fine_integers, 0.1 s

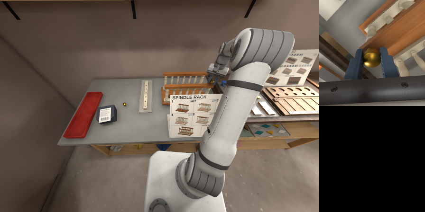R 619 -165 220, 0 0 -100, 48 88 0, 26. Base. Camera -1 156 706, 62 5 -79, 8 -100 0
61877,-16527,22029,-7776,-30421,46,2638,0,0,0

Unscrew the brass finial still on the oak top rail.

61888,-16534,22098,-8305,-30279,46,4138,0,0,0
